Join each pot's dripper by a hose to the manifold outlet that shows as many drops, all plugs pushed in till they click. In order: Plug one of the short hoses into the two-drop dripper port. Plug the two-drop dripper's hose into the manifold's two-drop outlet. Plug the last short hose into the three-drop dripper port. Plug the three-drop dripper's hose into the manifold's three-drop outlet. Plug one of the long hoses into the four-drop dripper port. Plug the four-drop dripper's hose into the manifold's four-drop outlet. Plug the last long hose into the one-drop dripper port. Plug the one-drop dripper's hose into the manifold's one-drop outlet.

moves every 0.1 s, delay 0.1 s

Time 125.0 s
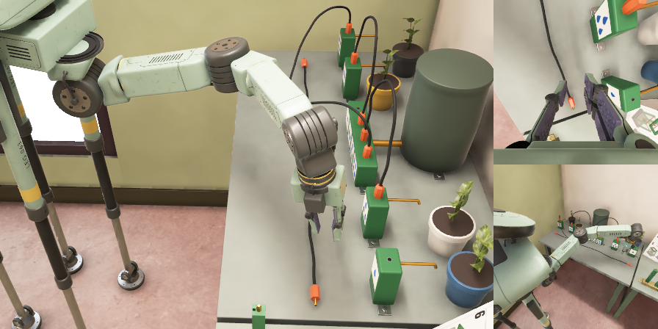C543 R533706413513599505597489477030e489665490

R492527474492486510500
R493527478494488508500
R495524484496492505500
R497515491498496502500
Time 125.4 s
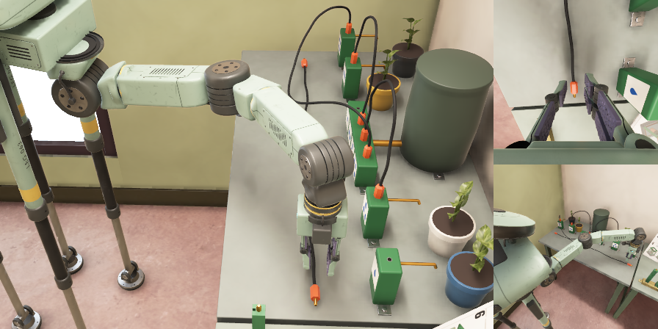C543 R530717403501600498600499494030e489673483

R499506496
R500502499
R500501500
hold
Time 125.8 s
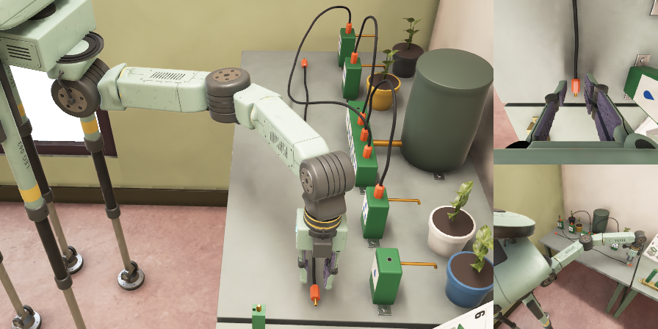C543 R530718402500600497600500496030e489674483

hold
R500505501499500500500
R500511501
R500515501499500500500
R500514500498501500500
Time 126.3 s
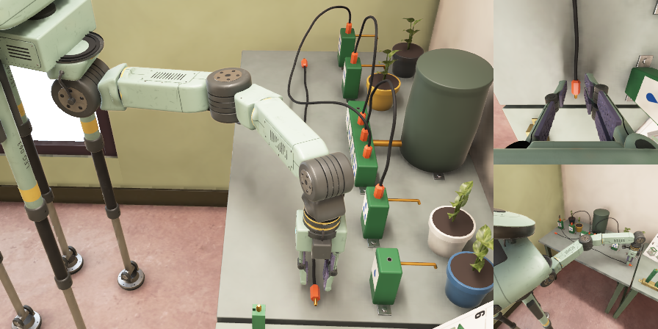C543 R530721403500600496600500496030e490676485

R501511500
R500508500
R500505500
hold
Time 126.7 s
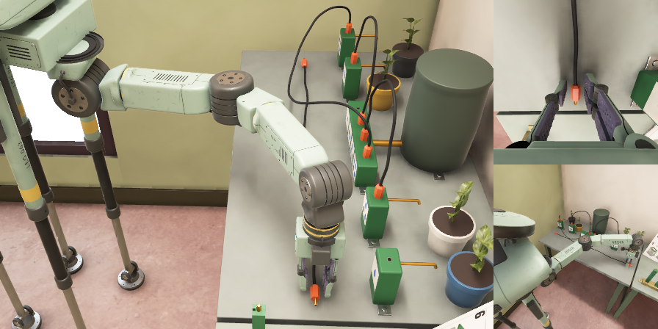C543 R530726403500600495600500495030e491678486

hold
R500500500500499500470
hold
hold
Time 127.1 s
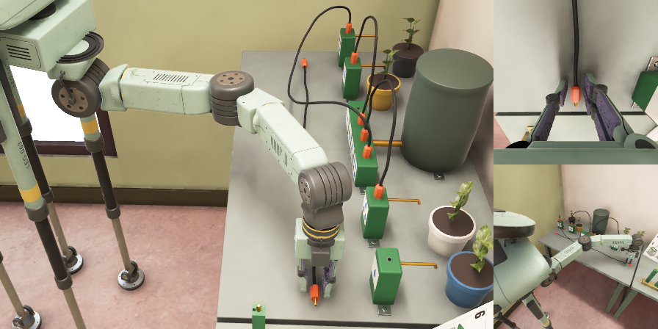C543 R530726403500600495600499496022e491678486

hold
hold
hold
hold
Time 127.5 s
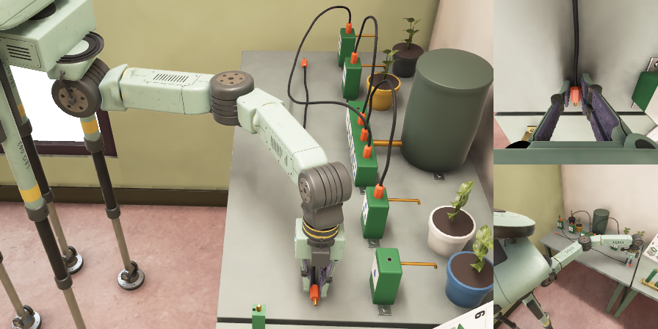C543 R530726403500600495600499496016e491678486

hold
R501498500
R501493501501501500500
R503486501503503497500
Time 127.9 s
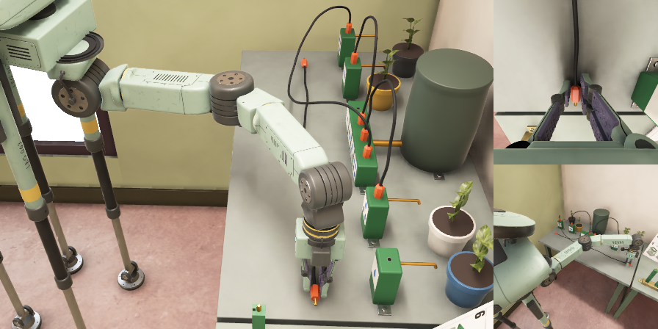C543 R530725403500600495600500495016e490677486

R505480500506507493500
R507477499509511489500
R508477499511512487500
R509479499511512487500
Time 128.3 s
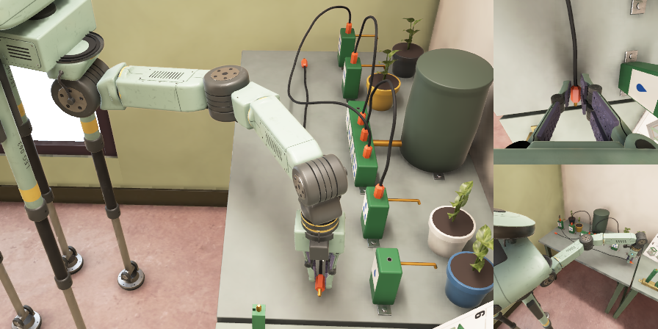C543 R533716403513599505597488481016e488670480

R511479499511512487500
R512479499511512487500
R512478499512511487500
R512479499512511487500
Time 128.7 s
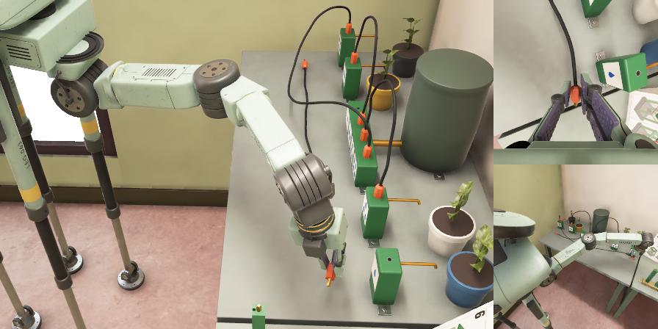C543 R538707402533593517589475463016e484663475

R512480499511511487500
R514481500511512487500
R513481500511512487500
R513482499512511487500
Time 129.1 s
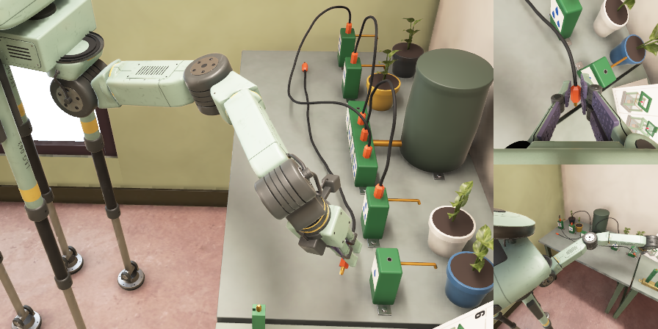C543 R543699402553582524576467444016e481659472

R513483500512511487500
R513484500512511487500
R512486501512511487500
R511487500512511487500
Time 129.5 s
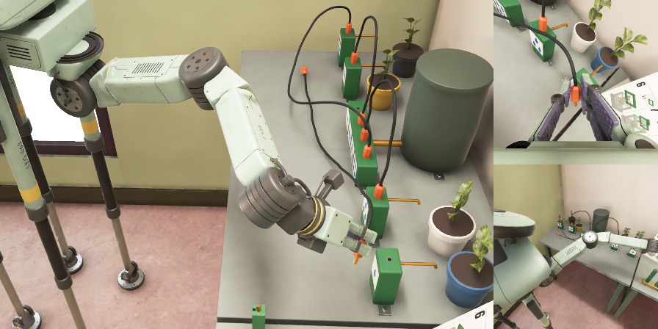C543 R549692402573563527557466426016e480655472

R510489500512511488500
R509491500512511488500
R508491500512511487500
R507493500513511487500e503498508
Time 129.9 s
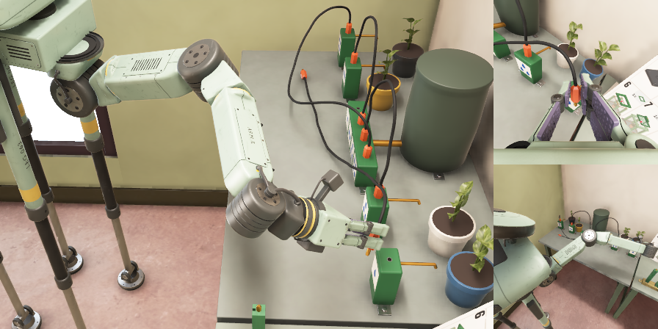C543 R552688402586545524539471413016e480652475

R507495499513510488500e506505509
R507497499513510488500e506505509
R506499498512510488500e503500508
R505500498513511488500
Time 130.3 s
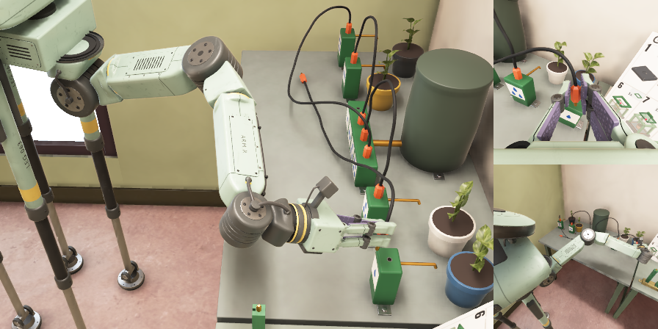C543 R555687402594528518524481405016e482653478

R505502498513511488500
R507505498513511489500
R508508498512510489500
R508510499509508492500
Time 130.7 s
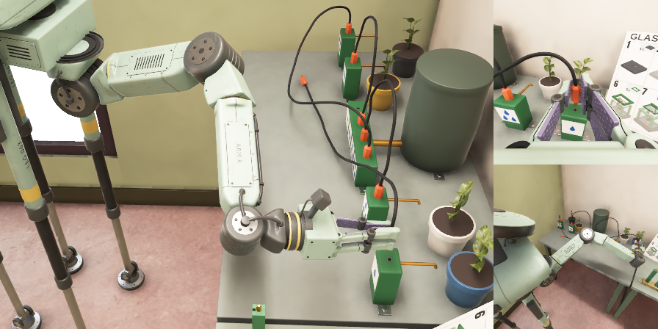C543 R558689401600508505505498400016e482653481

R504510500505504496500
R502507500
R500504500
hold
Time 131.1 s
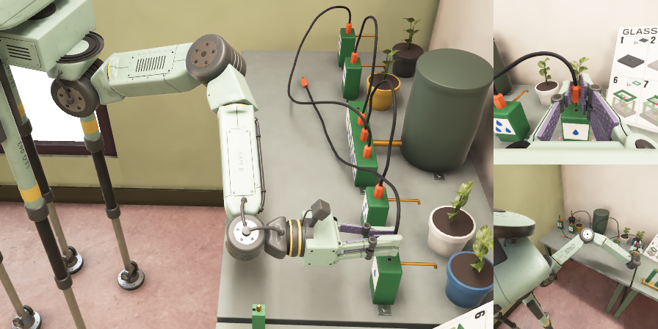C543 R559692401600506503503500400016e483654481

hold
hold
R501503499
R501506499
R500509499
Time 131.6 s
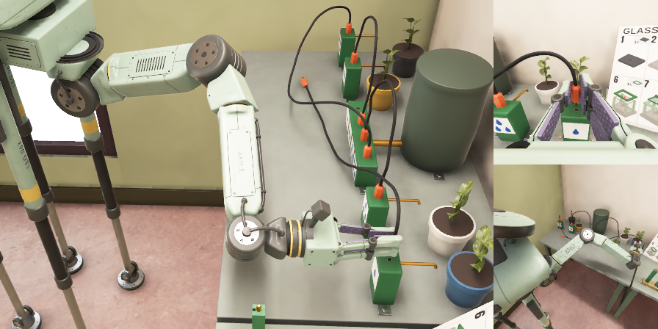C543 R559693400600506503503500400016e483655481

R500508500
R500508500
R500508500
R500510500500500501500
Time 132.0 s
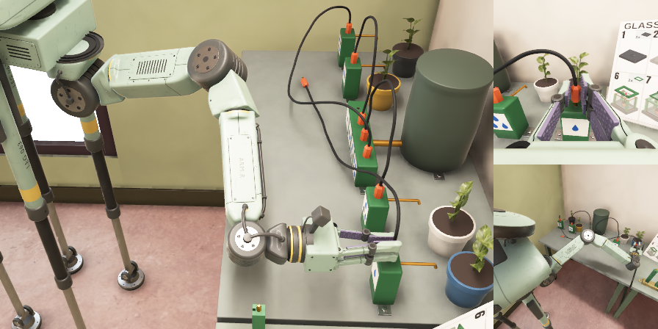C543 R559696400600505503503500400016e484657480

R501513500
R502516500501500504500
R502518500501500505500
R503522500
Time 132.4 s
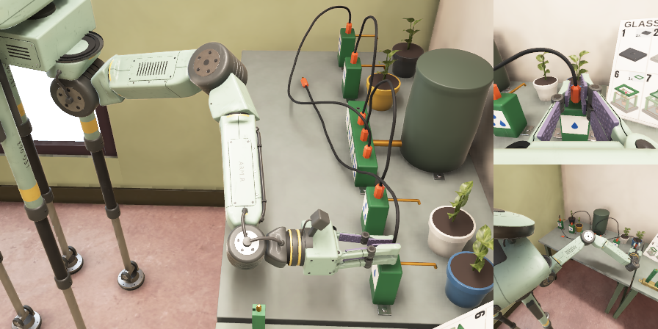C543 R559697400600506503503500400016e484658480

R503525500501500506500
R503526500
hold
R503518500502500505500
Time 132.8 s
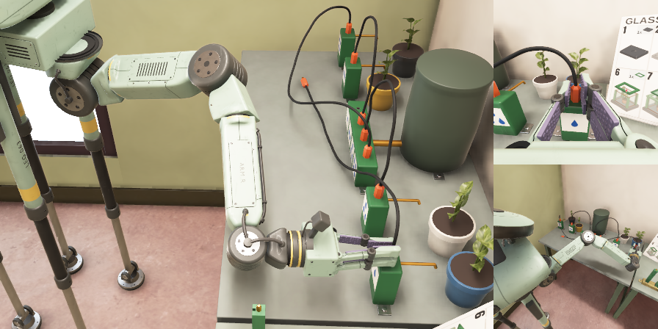C543 R559698400600506503504499400016e484660479

R502512500501500503500e499498500
R501505500501500501500
R500499500501500500500
R500498500
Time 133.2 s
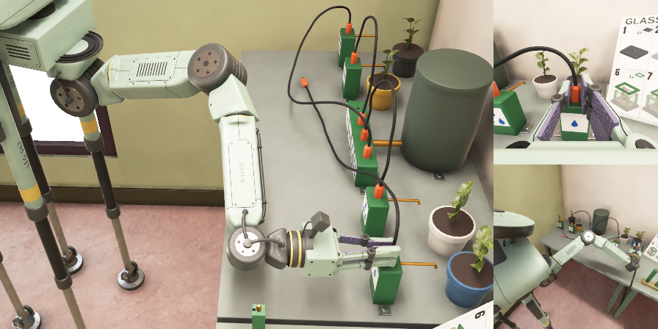C543 R559698400600506504504500400016e484658479

hold
hold
R500498501500500500510
R500498501500500500508
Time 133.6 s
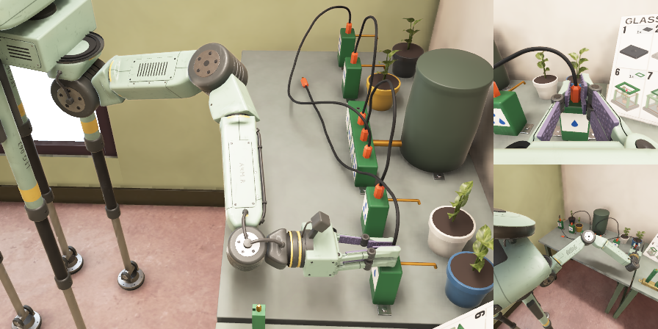C543 R559698400600506504504500400021e484658480

hold
hold
R498500499500500500506
R495498499
R486493499
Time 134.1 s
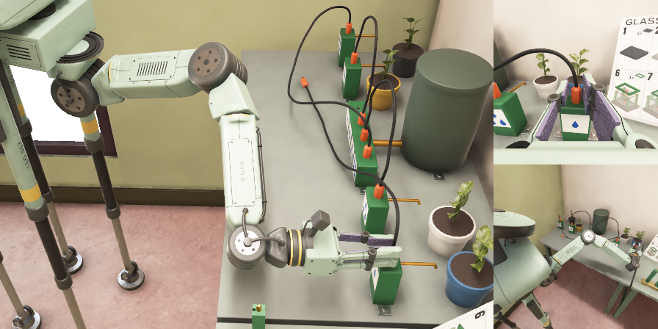C543 R559698400600506504504500400026e484657480

R475487499501500502500
R465480502503500505500
R458476507506500510500e497479518
R458475519508501514500e505487534
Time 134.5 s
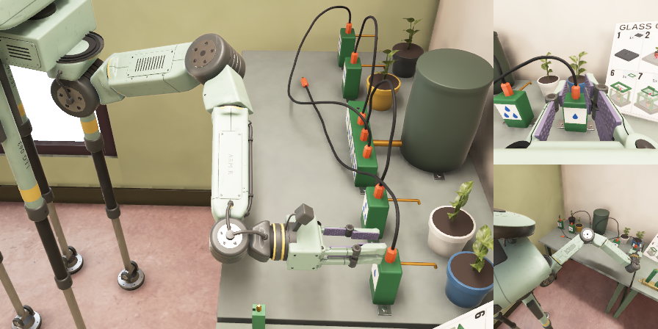C543 R547692401599510503503503400030e482650483

R466478534508501516500e510495547
R478483548508502517500e512501558
R489488555508502517500e508502561
R495492559507503516500e506507565
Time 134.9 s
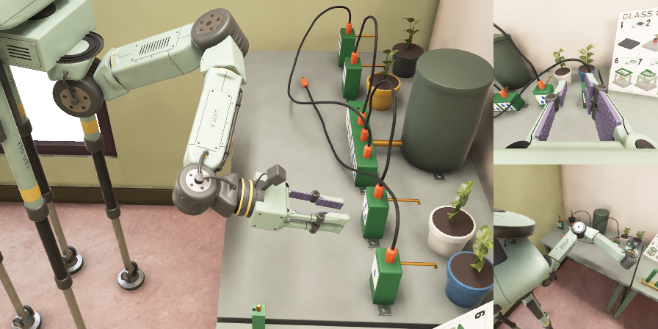C543 R534683415595532503498514401030e486649505

R497494560507503516500e502511566
R498495560506504516500e496509564
R499495560506505516500
R498494560506506516500
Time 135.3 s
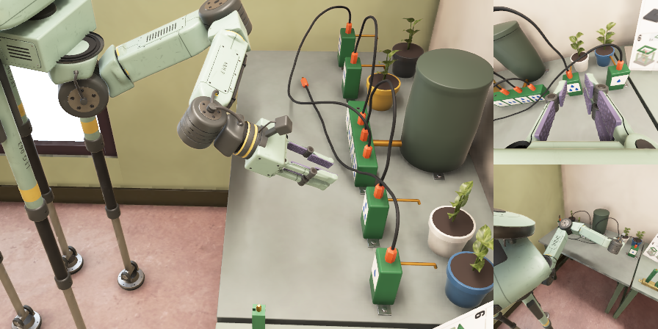C543 R533681439585552501488522403030e485652532

R498495559505506515500
R499495559505507515500
R499495561505507515500
R498494560505508515500
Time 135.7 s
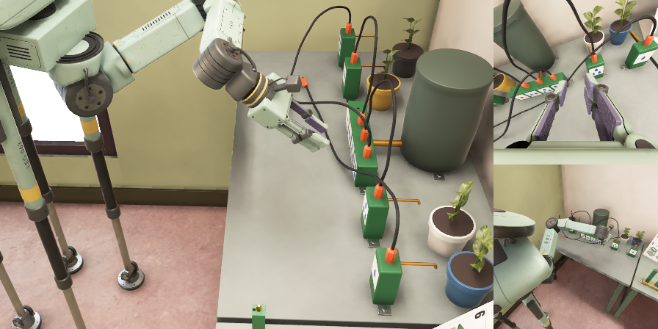C543 R532678466571570497472525407030e476654555

R498495560504509515500
R499496559504510514500e472510539
R501498561504510514500
R503500559505510513500
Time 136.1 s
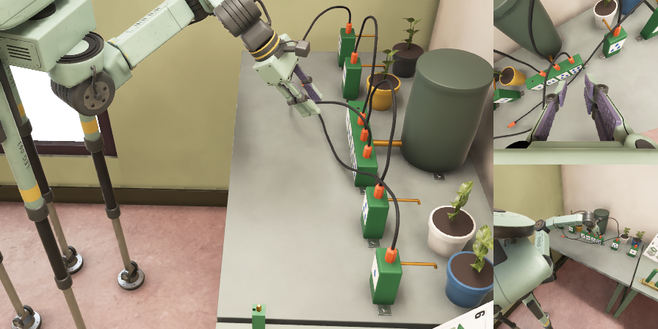C543 R532676491555583493454523414030e465659572

R505503558505511513500
R508506557505512512500
R511509558504513512500
R513511556505513511500e487500510
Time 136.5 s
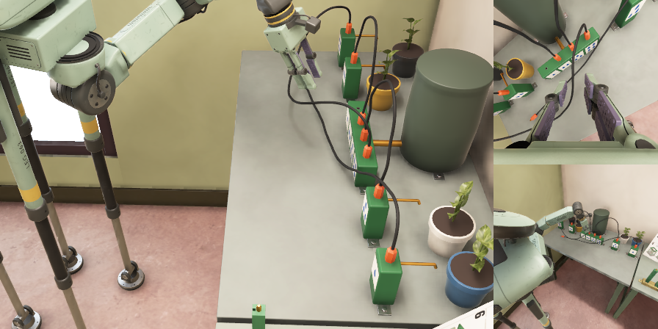C543 R534678512540591491439519423030e458664580

R514513556505514511500e489496507
R514516555506514511500e492491503
R514521553506515510500e495493501
R513526550506516509500
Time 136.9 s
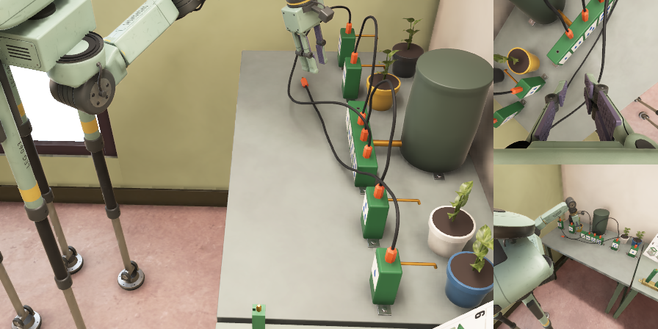C543 R541685537521597491420512441030e455662582

R512533547506517509500
R511539541507517509500e505504497
R510543535508517508500e506503496
R505544535508518507500e504508499
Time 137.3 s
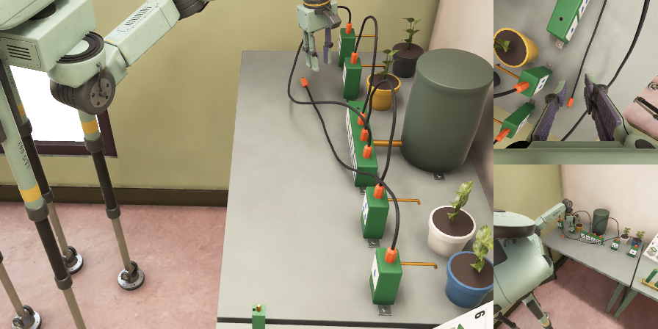C543 R545700555507600496408505462030e457664580

R498544534508518506500
R490538533507516505500
R484528529506511503500
R483518522504507502500
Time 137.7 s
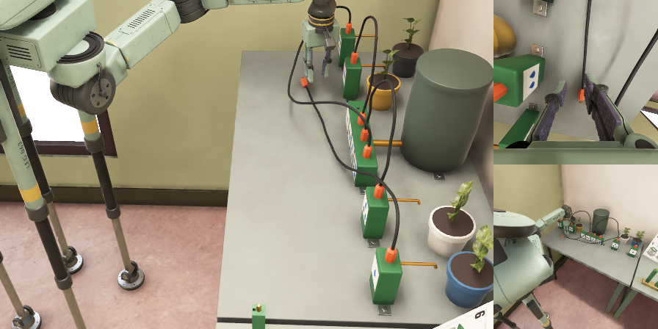C543 R542716568500600505401500484030e455669584

R488510514
R494504507
R498501502
hold
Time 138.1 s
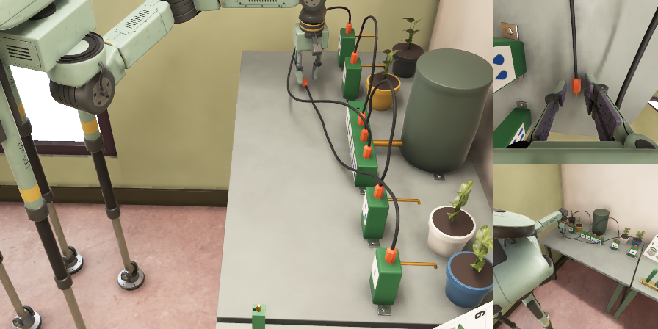C543 R539718572499600507401500487030e452671586

hold
hold
R500505499499500500500
R500511499
R500515500499500500500
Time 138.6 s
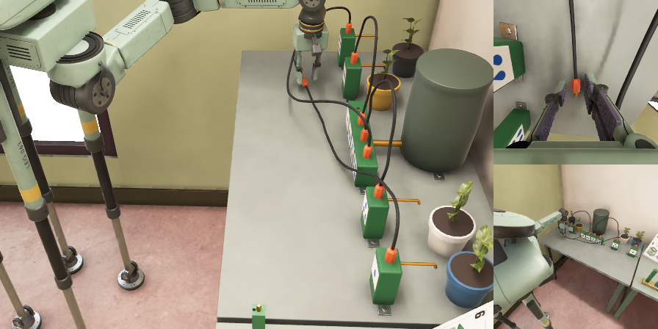C543 R539720572499600506401500487030e452672586

R500514500
R500511500
R500509500
hold
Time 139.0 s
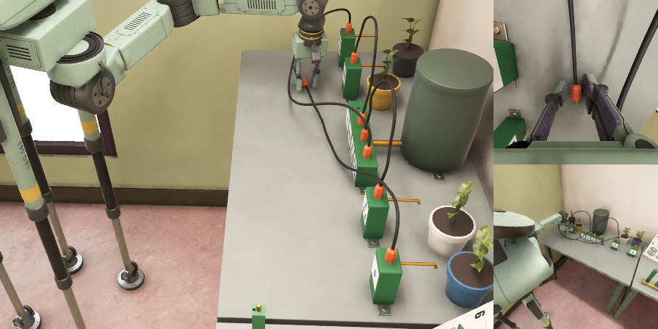C543 R539725572499600506401500487030e452674587

hold
hold
R500500500499500500470
hold
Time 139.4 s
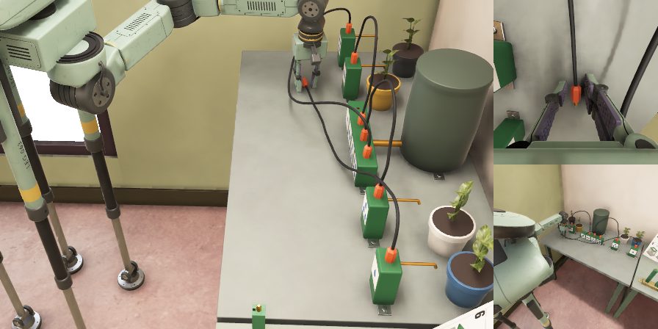C543 R539726572499600505401500487026e452674587

R500500500500500500500
hold
hold
hold
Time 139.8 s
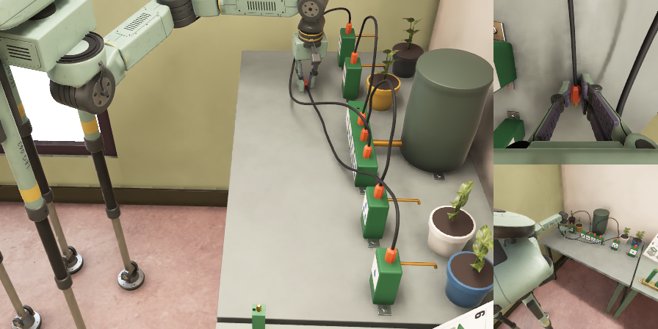C543 R539726572499600505401500487016e452674587

hold
hold
R500498499
R500493497
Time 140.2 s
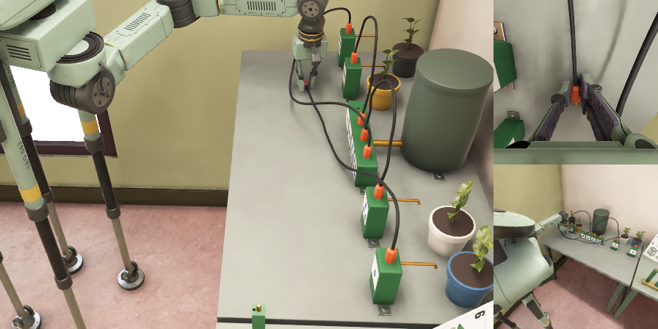C543 R539725571499600505401500487016e452674587

R502485494496498500500
R504476492490494500500
R506472490485492499500
R507471487483490499500
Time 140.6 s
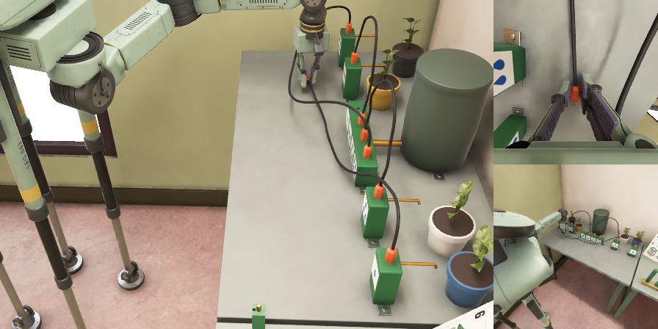C543 R540717569499600493402498480016e453673586

R507475484483489498500
R508477482483488497500
R508480481483488496500
R508482480484488495500
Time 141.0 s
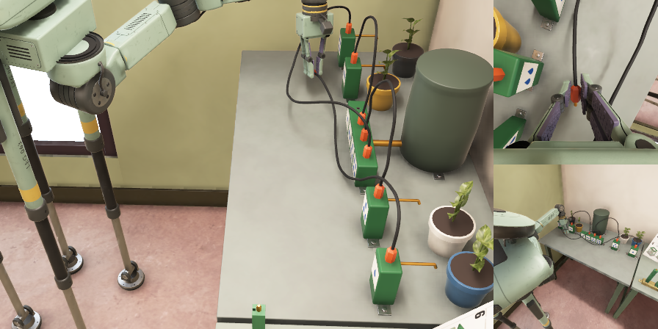C543 R544706560508594467407495463016e453674586

R507485480485488494500
R507487479485487493500
R506489478485487492500
R506490478486487492500
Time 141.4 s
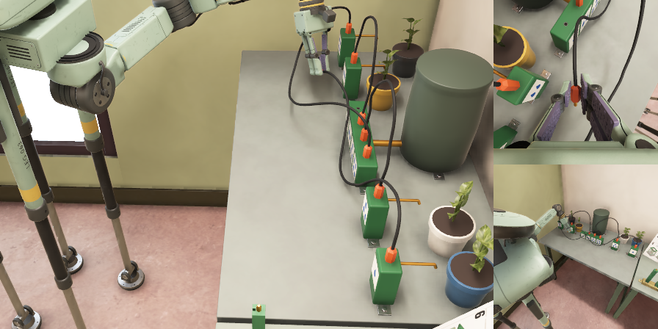C543 R546701552524584452415494448016e448679590

R506491479487487491500
R506492479487487490500
R506492479488488489500
R507493480488488488500
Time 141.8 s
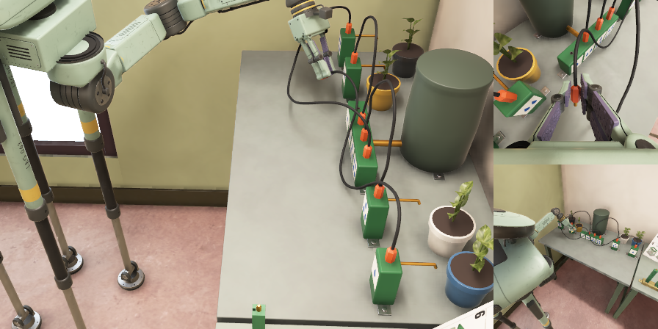C543 R549697543544570445425495434016e441688594

R508494481488488487500
R509495482489489486500
R510496483489489486500
R511497485490489486500
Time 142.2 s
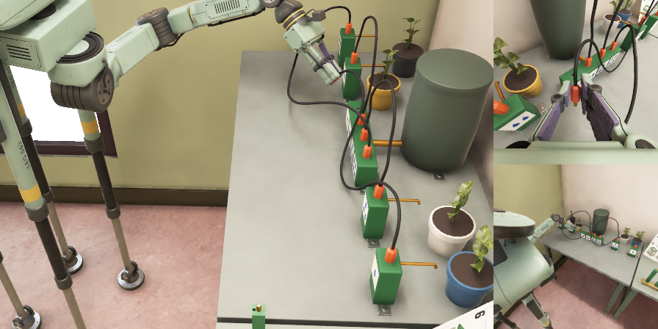C543 R552696536563554444435497424016e434698595

R513499486490490485500
R514499488490491484500
R514501490490491483500e495539491
R514502491491492483500
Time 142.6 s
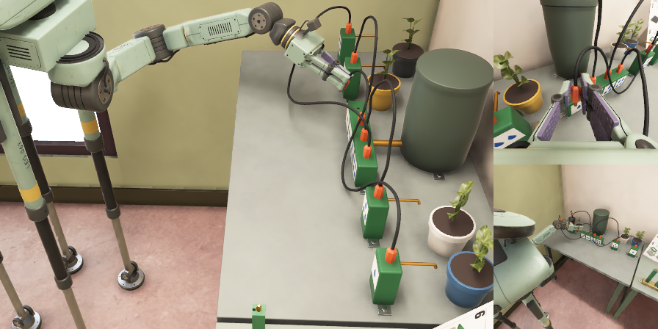C543 R558695531580530448445499416016e431711594

R514505491491493484500
R515508490492493485500
R513510491494495488500
R508511494
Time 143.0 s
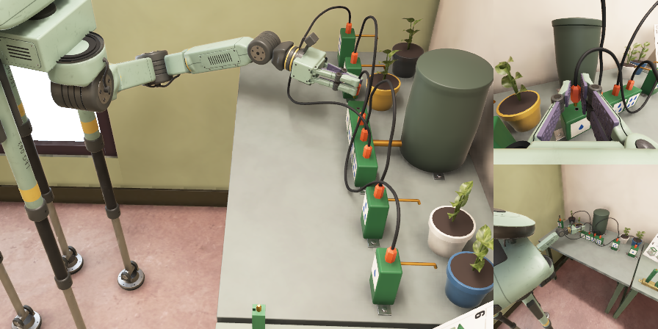C543 R564699527588506453453500412016e431727587

R503509499499499498500
hold
hold
hold
